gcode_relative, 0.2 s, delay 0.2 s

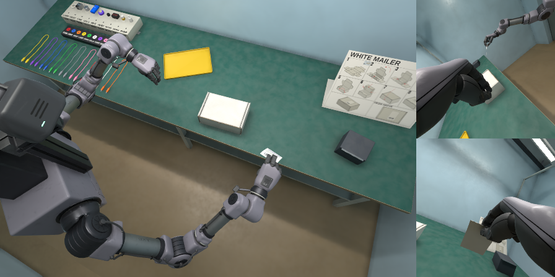R 673 -326 215, 70 43 -57, 56 15 81, 0, tips 15 45 123, 21 55 125, 5 56 124, -12 43 55, -28 40 50. L 490 281 251, 13 -28 -95, -38 87 -31, 0, tips 15 -41 124, 21 -51 125, 5 -49 125, -12 -41 60, -27 -39 54. Base. Camera 388 -455 1109, 14 36 -92, 81 -57 -10

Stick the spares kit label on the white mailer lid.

T1 G91 G1 X0.0 Y0.0 Z0.0 A0.0 B0.0 C0.0 S0.6
M100 (base) -3.6 4.7 -0.1
